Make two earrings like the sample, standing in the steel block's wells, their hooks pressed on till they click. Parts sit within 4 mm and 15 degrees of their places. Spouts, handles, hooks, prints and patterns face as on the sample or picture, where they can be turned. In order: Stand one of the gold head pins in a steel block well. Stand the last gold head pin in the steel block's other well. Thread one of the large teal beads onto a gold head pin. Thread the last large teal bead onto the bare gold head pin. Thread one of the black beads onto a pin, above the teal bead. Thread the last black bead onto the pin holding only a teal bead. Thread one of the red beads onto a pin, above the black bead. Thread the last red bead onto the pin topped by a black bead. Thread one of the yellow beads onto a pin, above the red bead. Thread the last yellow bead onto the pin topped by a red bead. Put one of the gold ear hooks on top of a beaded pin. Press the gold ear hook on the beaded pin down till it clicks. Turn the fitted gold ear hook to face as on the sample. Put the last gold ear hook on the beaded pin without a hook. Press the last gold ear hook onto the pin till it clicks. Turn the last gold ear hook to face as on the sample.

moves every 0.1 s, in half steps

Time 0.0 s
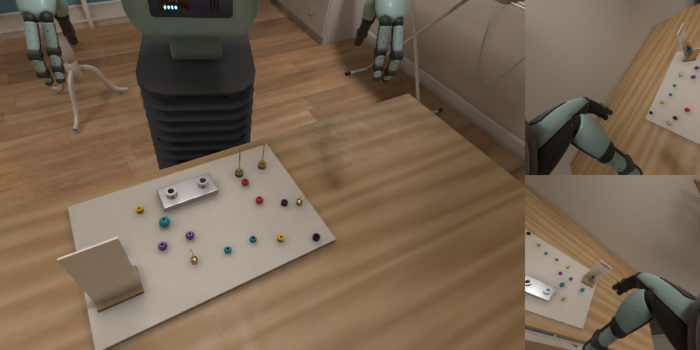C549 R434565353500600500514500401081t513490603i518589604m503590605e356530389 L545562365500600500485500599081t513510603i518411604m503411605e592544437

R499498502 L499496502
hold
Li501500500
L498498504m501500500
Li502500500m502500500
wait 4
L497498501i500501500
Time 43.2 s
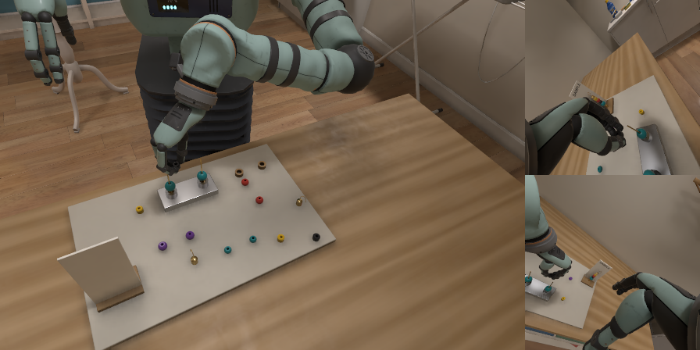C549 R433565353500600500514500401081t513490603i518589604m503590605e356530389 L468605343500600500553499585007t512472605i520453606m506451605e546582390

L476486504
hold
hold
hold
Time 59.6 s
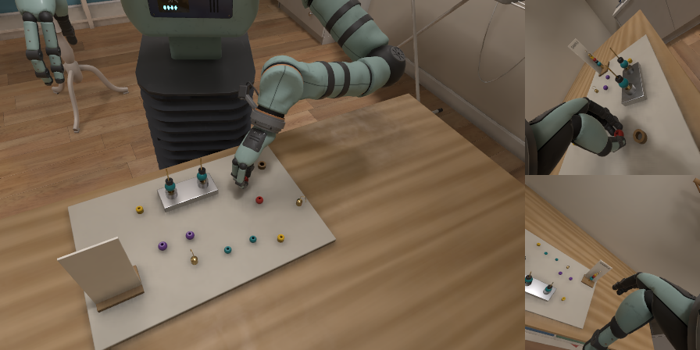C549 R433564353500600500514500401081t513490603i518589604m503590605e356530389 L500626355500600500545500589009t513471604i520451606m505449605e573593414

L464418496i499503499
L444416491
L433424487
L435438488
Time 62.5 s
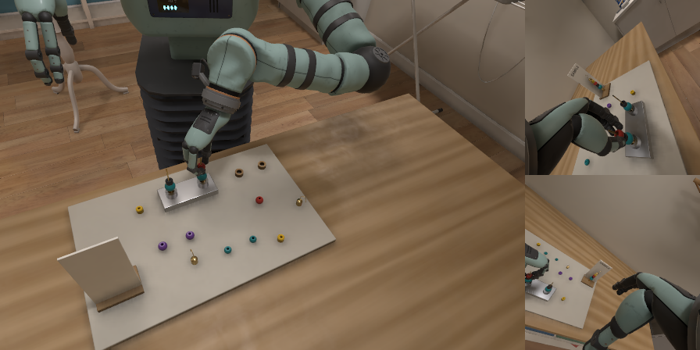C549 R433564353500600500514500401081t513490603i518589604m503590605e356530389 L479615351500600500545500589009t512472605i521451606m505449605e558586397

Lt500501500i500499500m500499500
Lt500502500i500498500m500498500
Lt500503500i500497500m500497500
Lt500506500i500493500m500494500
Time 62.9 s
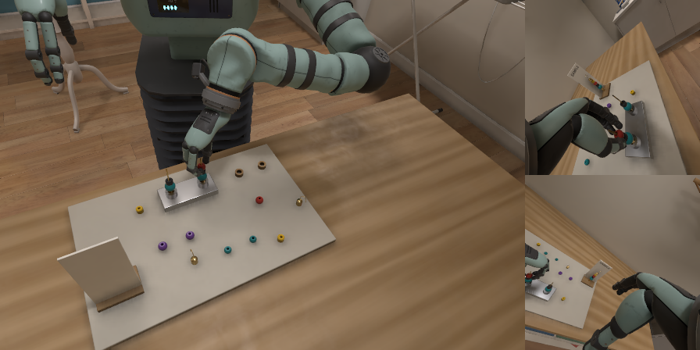C549 R433564353500600500514500401081t513490603i518589604m503590605e356530389 L479615351500600500545500589014t512475605i521448606m505447605e558586397

L500496500t501501500i499497500m500498500
L500488500t501505500i499493499m500494500
L505480503t501504500m500496500
L525488499e514502511
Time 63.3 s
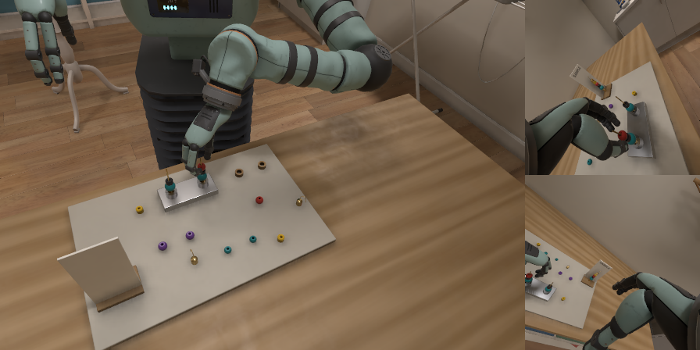C549 R433564353500600500514500401081t513490603i518589604m503590605e356530389 L480612351500600500545500589025t513479605i520442605m505441605e558585397

L549502490i500498500
L574520485
L594530481
L594532481
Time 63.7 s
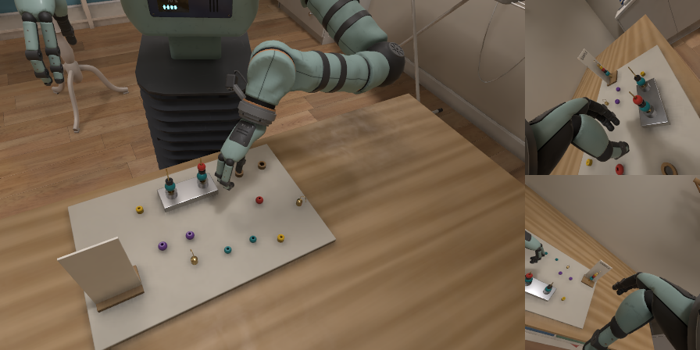C549 R433565353500600500514500401081t513490603i518589604m503590605e356530389 L497618347500600500545500589028t513481605i520441605m505440605e568587405

L581530484
L556520489
L529510494
L512504499
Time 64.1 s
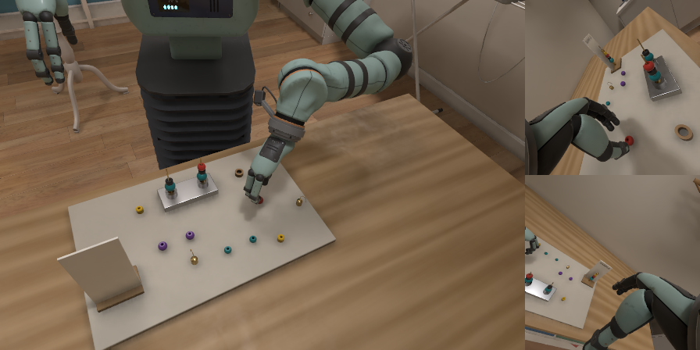C549 R433564353500600500514500401081t513490603i518589604m503590605e356530389 L507622344500600500545500589028t513481605i520441605m505440605e574588412

hold
hold
L499496502
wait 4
L497496501
hold
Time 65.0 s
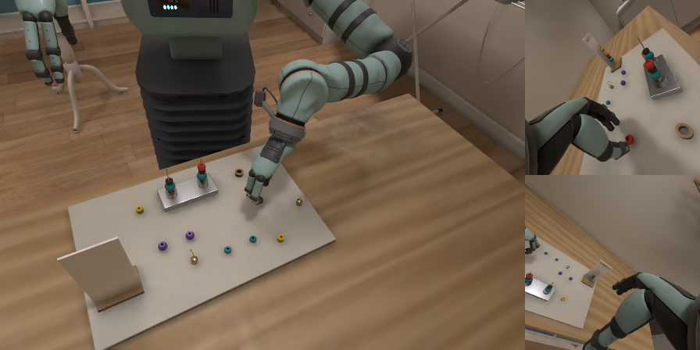C549 R433564353500600500514500401081t513490603i518589604m503590605e356530389 L507622344500600500545500589028t513481605i520441605m505440605e574589412

hold
hold
L501510503t500498500
L501524503t500494499i500502500m500502500
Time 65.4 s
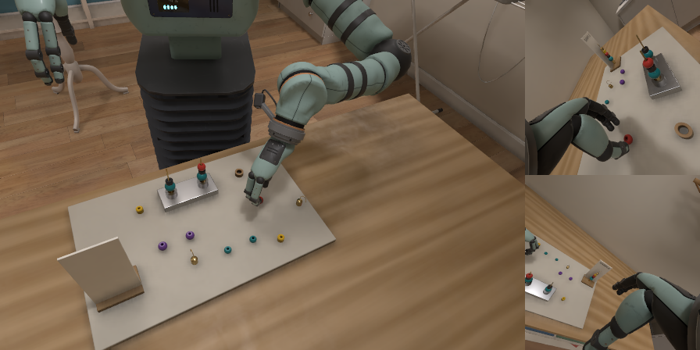C549 R433564353500600500514500401081t513490603i518589604m503590605e356530389 L507624344500600500545500589027t513480605i520441605m505440605e574589412

L499526502t500497500
L499524502t500497500i500501500m500501500
L499516502t500496500i500502500m500502500
L499508502t500497500i500504500m500504500
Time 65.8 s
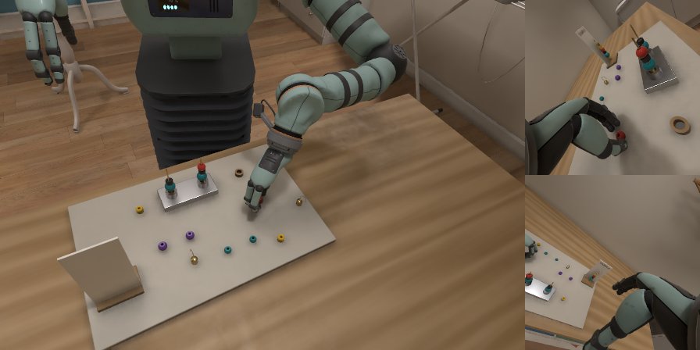C549 R433564353500600500514500401081t513490603i518589604m503590605e356530389 L507629344500600500545500589020t513475604i520443605m505442605e573592413

Lt500496500i500505500
Lt500496500i500505500m500504500
L501498503t500496500i500505500m500505500
Lt500496500i500505500
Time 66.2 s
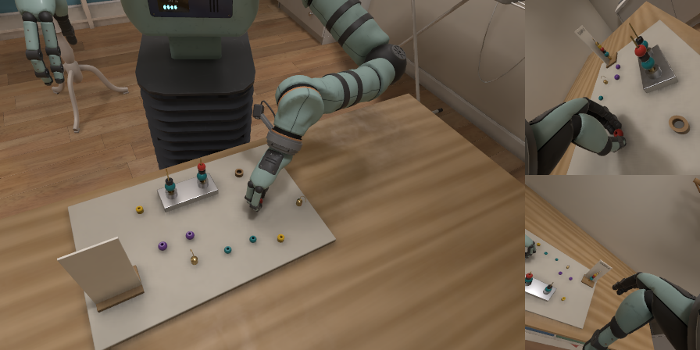C549 R433564353500600500514500401081t513490603i518589604m503590605e356530389 L507630344500600500545500589011t513471605i520448605m505448605e573593414

Lt500496500i500505500m500505500
Lt500499500i500501500m500501500
L499498502t500495498i499502499m500501499
Li499501499
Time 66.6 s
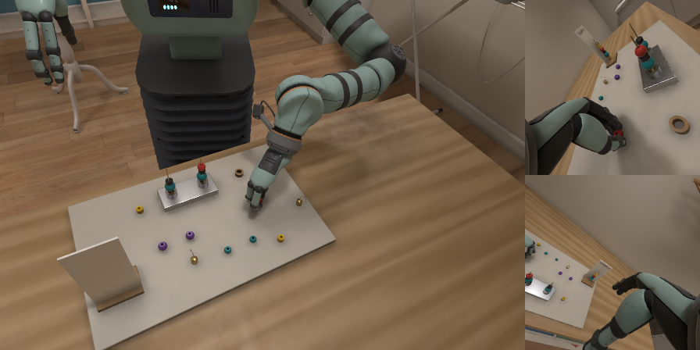C549 R433564353500600500514500401081t513490603i518589604m503590605e356530389 L507630344500600500545500589009t513471605i520450606m505448605e573593414

L499494502t500493498i499504499m500504499
L496480503
L488462503
L460444501
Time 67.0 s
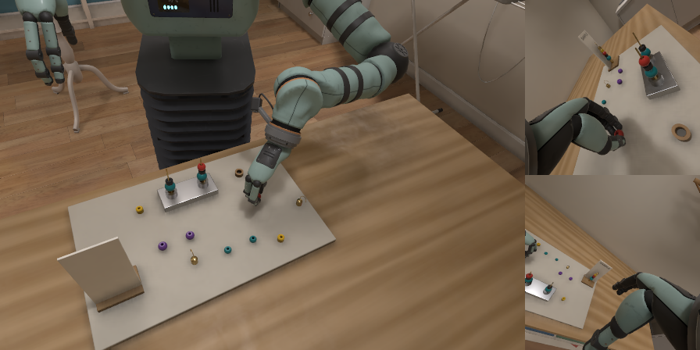C549 R433564353500600500514500401081t513490603i518589604m503590605e356530389 L505624344500600500545500589008t513471605i520450606m506449606e573591412

L431436500
L411438499
L405444499
L402450500
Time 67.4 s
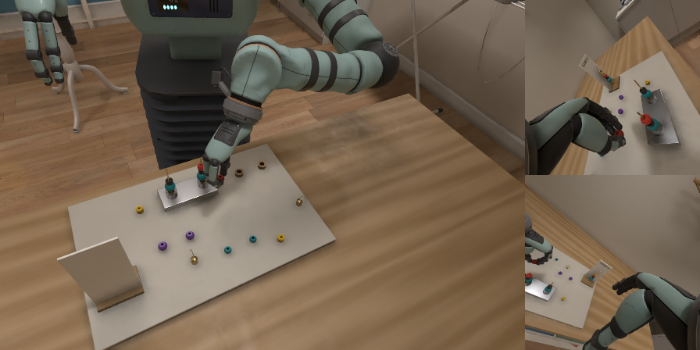C549 R433565353500600500514500401081t513490603i518589604m503590605e356530389 L486612343500600500545500589008t513471605i520450606m506449606e562585400

L402454501
L411458501
L424466501e432484465
L446476501
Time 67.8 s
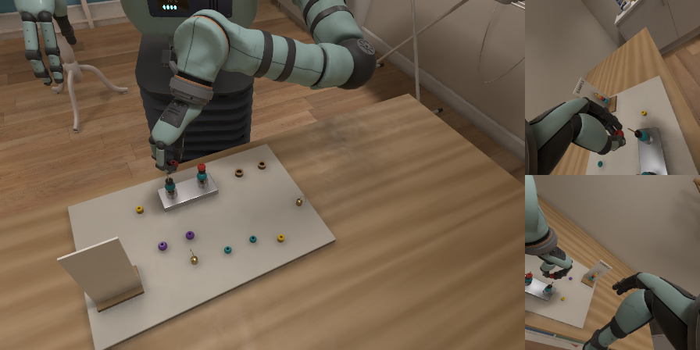C549 R433564353500600500514500401081t513490603i518589604m503590605e356530389 L467604343500600500545500589008t513471605i520451606m506449606e547579389

L470486501
L490492502
hold
hold
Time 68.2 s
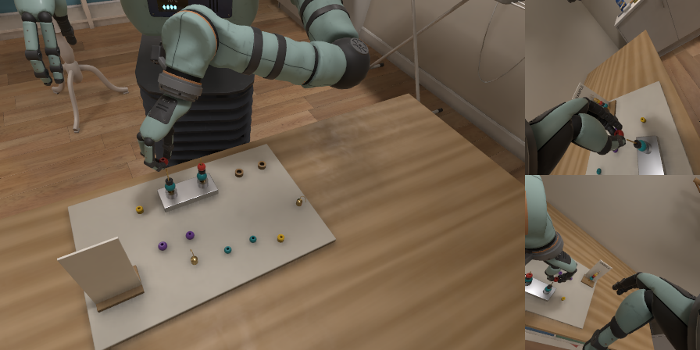C549 R433565353500600500514500401081t513490603i518589604m503590605e356530389 L464603343500600500545500589008t513471605i520451606m506449606e543578388

hold
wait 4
L503498504
hold
hold
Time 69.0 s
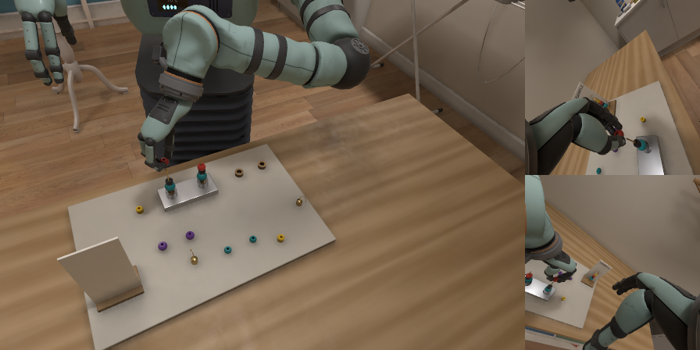C549 R433564353500600500514500401081t513490603i518589604m503590605e356530389 L465603343500600500545500589008t513471605i520451606m506449606e543579388

hold
L503506504
L505514504
L503516504t501494498
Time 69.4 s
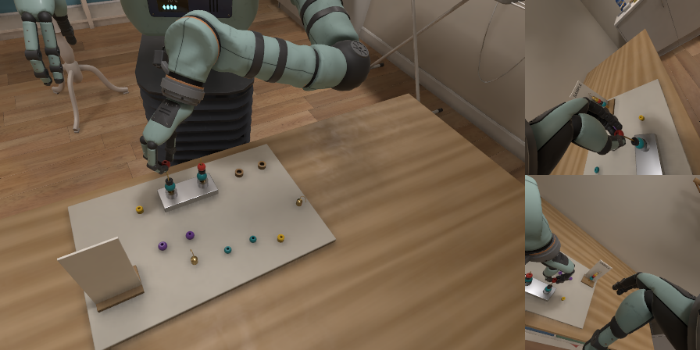C549 R433565353500600500514500401081t513490603i518589604m503590605e356530389 L465606343500600500545500589008t513471605i520451606m506449606e544580388

L501518503
L501526503
L501530503
L501526503
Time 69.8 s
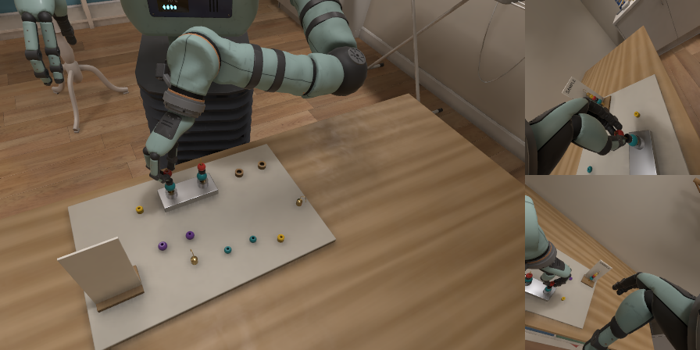C549 R433565353500600500514500401081t513490603i518589604m503590605e356530389 L465612343500600500545500589008t513470604i520451606m506449606e544584390

L501518503
L501508503
hold
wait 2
L502498501t500497499i500501499m500502499
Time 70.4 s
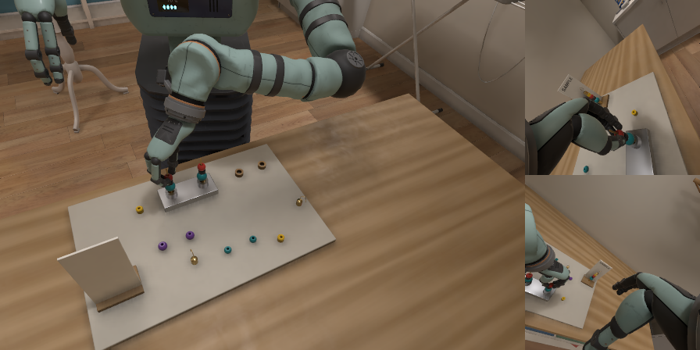C549 R433564353500600500514500401081t513490603i518589604m503590605e356530389 L465614343500600500545500589008t513470604i520451606m506449606e544585390

Lt500500501i500501500m500501500
L503498504t500501500i500499500m500499500
Lt500501500i500498500m500498500
L501498503t500502499i500497500m500497500
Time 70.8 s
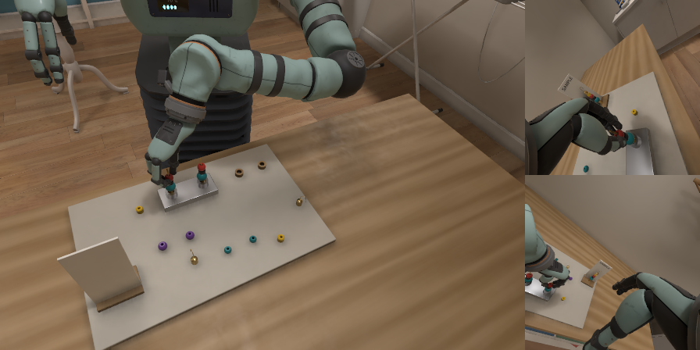C549 R433564353500600500514500401081t513490603i518589604m503590605e356530389 L465614343500600500545500589011t513472605i520449606m506448606e544586390

Lt500503500i500497500m500496500
Lt500506500i500494500m500494500
L501494503t500502500i500498500m500499500
L501484503t500505500i500495500m500497500
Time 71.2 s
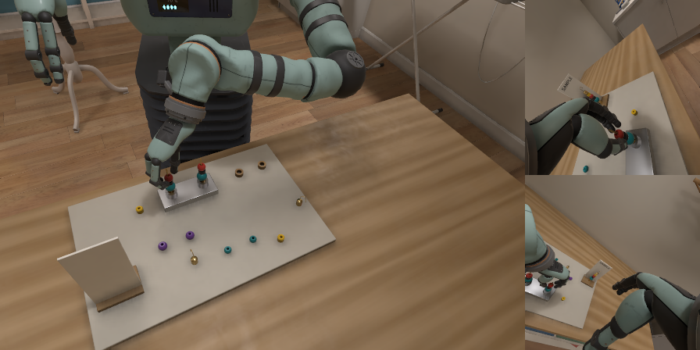C549 R433565353500600500514500401081t513490603i518589604m503590605e356530389 L465614343500600500545500589020t513476605i520445606m506443606e544585390

L498478504i500497500
L483486507t500503500
L464502509
L453520502
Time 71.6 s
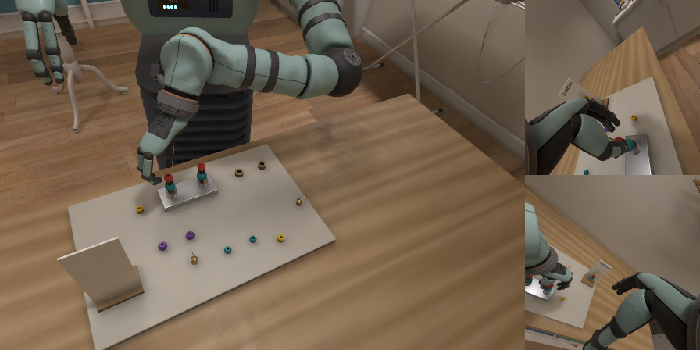C549 R433564353500600500514500401081t513490603i518589604m503590605e356530389 L461613344500600500545500589025t513479605i520442606m506442606e540584389

L451532487
L461536470
L473532458
L488520465
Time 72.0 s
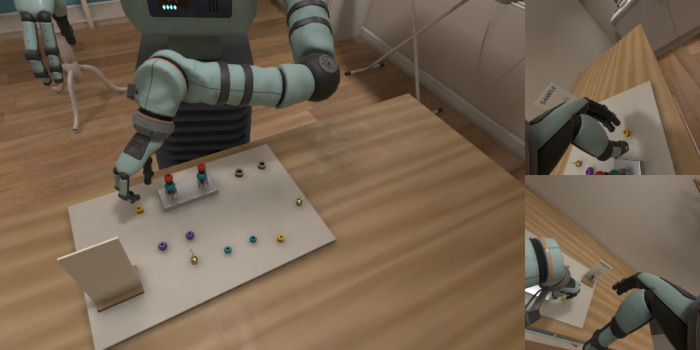C549 R433565353500600500514500401081t513490603i518589604m503590605e356530389 L452621338500600501545499589025t513479605i520442606m506442606e530587388

L497508479
hold
L500498500
hold
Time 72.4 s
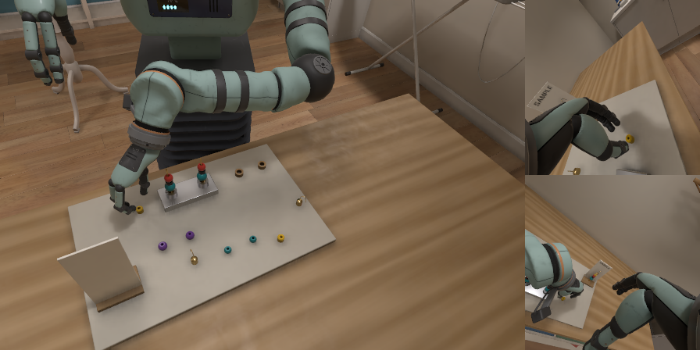C549 R433564353500600500514500401081t513490603i518589604m503590605e356530389 L451622335500600500545500589025t513479605i520442606m506442606e529587388

hold
hold
L501510503t500497499i500502499m500502499
L501524503t500494499i500503499m500504499
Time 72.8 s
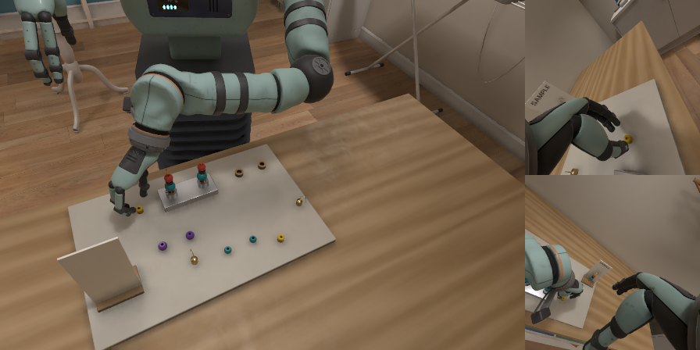C549 R433565353500600500514500401081t513490603i518589604m503590605e356530389 L451624335500600500545500589023t513478604i520443605m506443605e528588388

L501526503t500498500i500501500m500502500
L501522503t500496499i500502500m500502499
L502516501t500498500i500503500m500504500
L504508502t500497500i500504500m500505500
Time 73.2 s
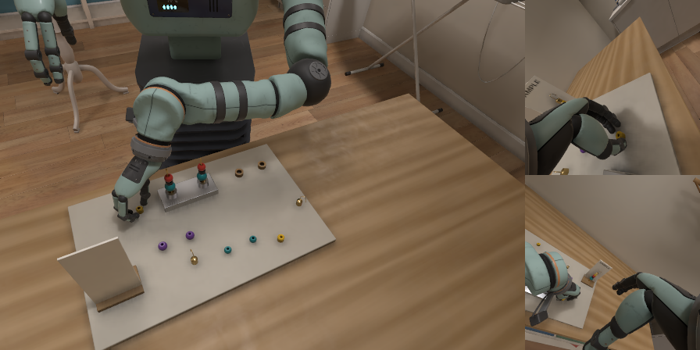C549 R433565353500600500514500401081t513490603i518589604m503590605e356530389 L451629335500600500545500589016t513474604i520445605m506446605e528591389

L503502504t500498501i500504501
Lt500498500i500504500m500505500
Lt500497500i500505500m500505500
Lt500496500i500506500m500505500
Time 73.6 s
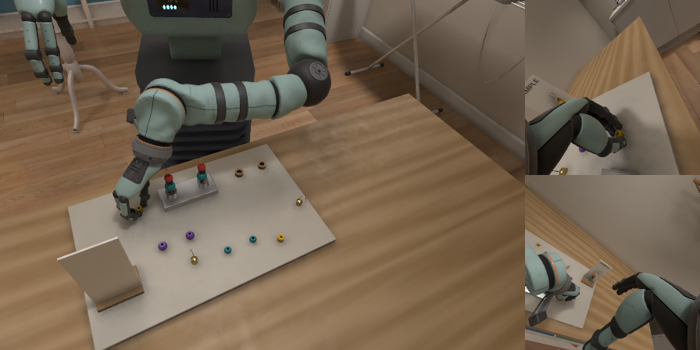C549 R433564353500600500514500401081t513490603i518589604m503590605e356530389 L451630335500600500545500589009t513472604i520450605m506452605e528591389

Lt500498500i500505500m500503500
Lt500502500i500506500m500499500
Lt500497499i499502499m500502499
Lt500493498m499503498
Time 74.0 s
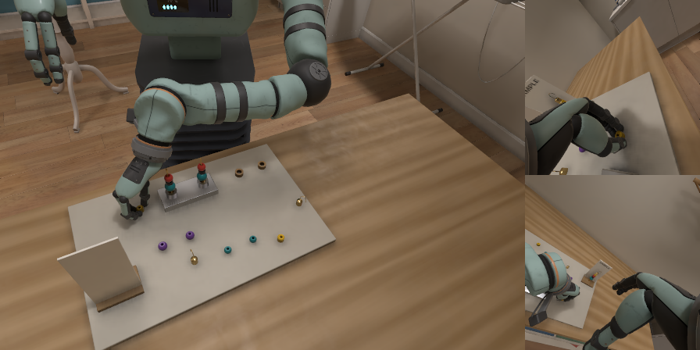C549 R433565353500600500514500401081t513490603i518589604m503590605e356530389 L451630335500600500545500589007t513473605i520454606m506453605e528591389

L501494503t501493499
L501482503m500503499
L503464504i500503499
L510436507
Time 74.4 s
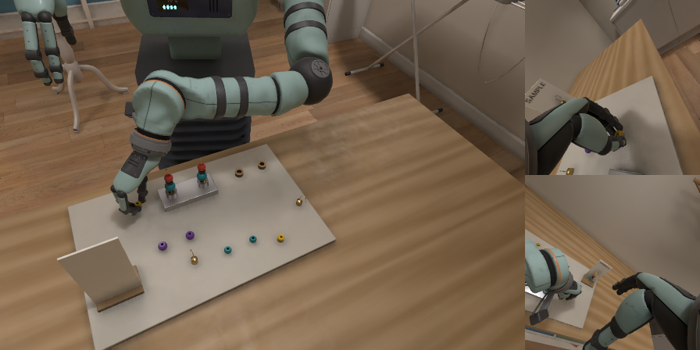C549 R433565353500600500514500401081t513490603i518589604m503590605e356530389 L451624335500600500545500589006t513472605i520452606m506453605e528590388

L517414511
L532410520
L546418529
L549436532t500495498
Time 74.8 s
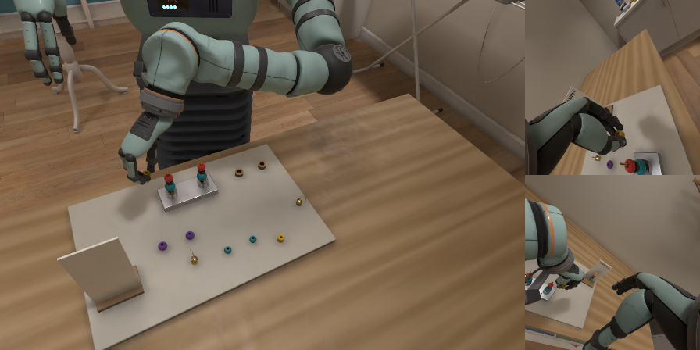C549 R433565353500600500514500401081t513490603i518589604m503590605e356530389 L459606339500600500545501589006t513472605i521453605m506453605e536581387

L545456531
L532480520
L519498511
hold
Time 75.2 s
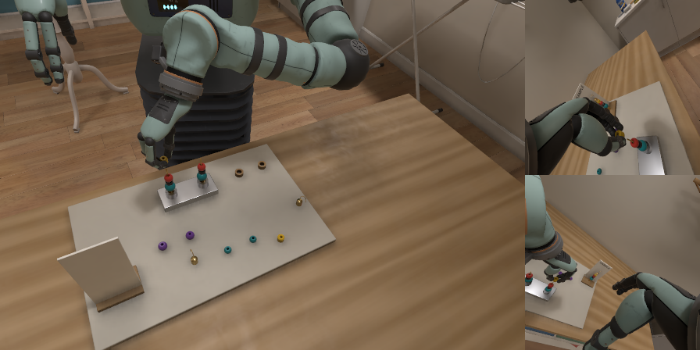C549 R433565353500600500514500401081t513490603i518589604m503590605e356530389 L465603343500600500545500589006t513472604i521453605m506453605e543579388

hold
hold
hold
hold
L503504504
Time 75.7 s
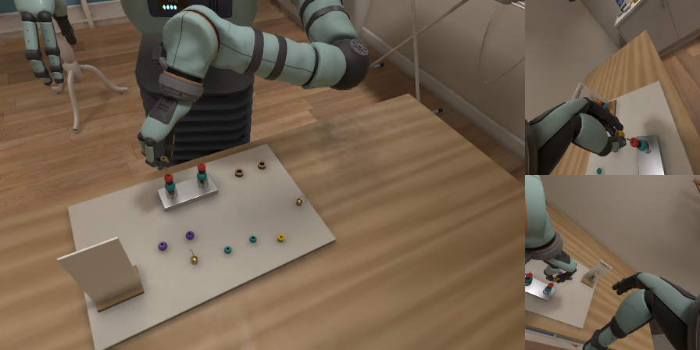C549 R433564353500600500514500401081t513490603i518589604m503590605e356530389 L465603343500600500545500589006t513472604i521453605m506453605e543579388

L503512504
L501516503
L501514503
L502516501
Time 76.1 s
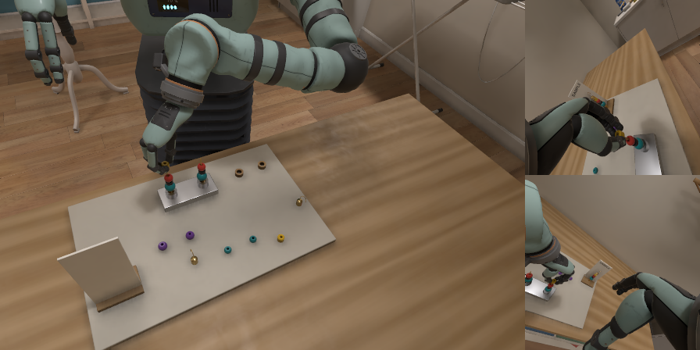C549 R433565353500600500514500401081t513490603i518589604m503590605e356530389 L465607343500600500545500589006t513472604i521453605m506453605e543581389

L501518503
L501514503
L503510504
hold
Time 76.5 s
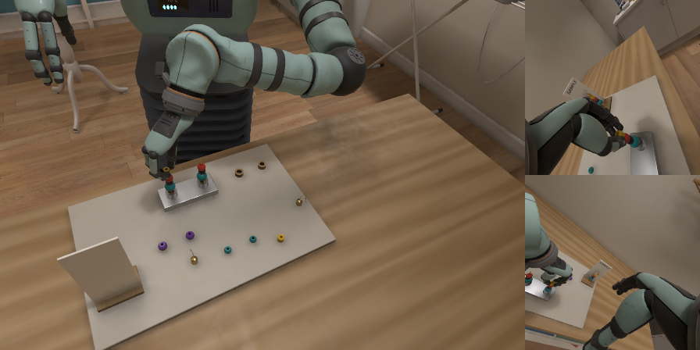C549 R433564353500600500514500401081t513490603i518589604m503590605e356530389 L465611343500600500545500589006t513472604i521453605m506453605e543584389

L501500503
hold
hold
Lt500496499i499502499
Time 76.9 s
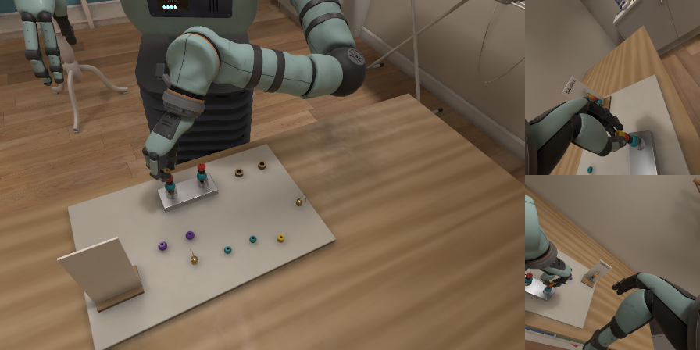C549 R433564353500600500514500401081t513490603i518589604m503590605e356530389 L465611343500600500545500589006t513472604i521453605m506453605e543584390

Lt500499500i500501500m500501500
L502498501t500501500i500499500m500499500
Lt500501500i500498500m500498500
Lt500502500i500498500m500498500
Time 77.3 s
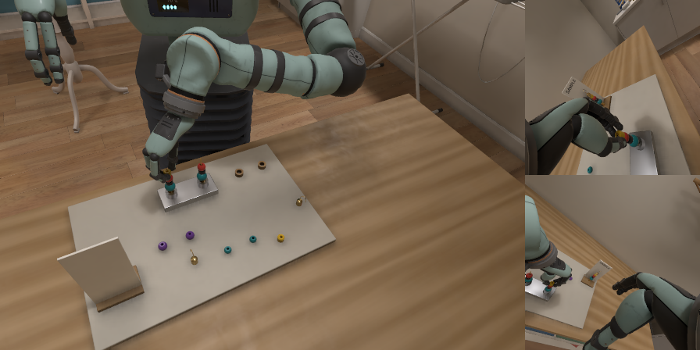C549 R433565353500600500514500401081t513490603i518589604m503590605e356530389 L465611343500600500545500589009t513473605i521452605m506451606e543584390

Lt500502500i500497500m500497500
Lt500505500i500493500m500493500
L501494503t500501500i500497500m500496500
L501486503t500506500i500493500m500493500
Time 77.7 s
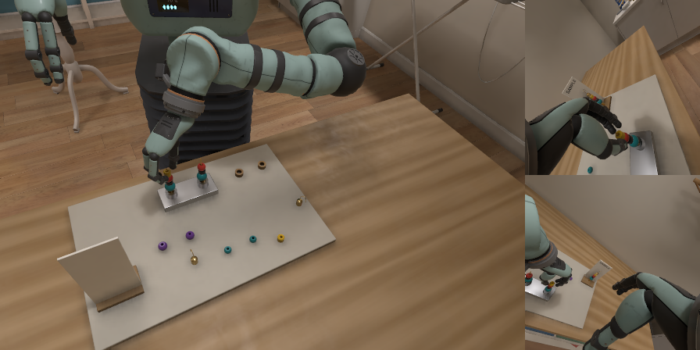C549 R433565353500600500514500401081t513490603i518589604m503590605e356530389 L465611343500600500545500589017t513476605i521447605m506446606e543584390

L504480502t500503500
L516486499
L533496492
L558506481i499499500
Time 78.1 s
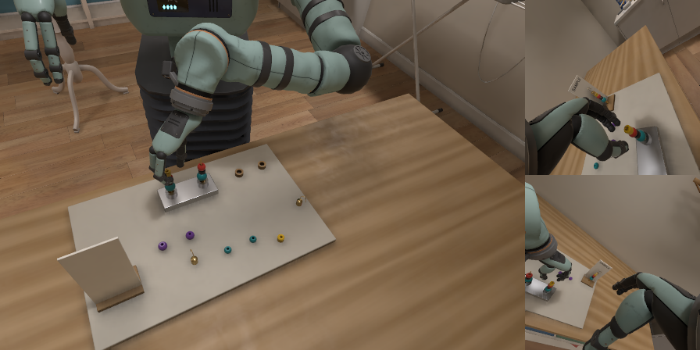C549 R433565353500600500514500401081t513490603i518589604m503590605e356530389 L470609341500600500545500589024t513479605i521442605m506442606e546583390

L579514474
L590518470
L593520469
L593522469
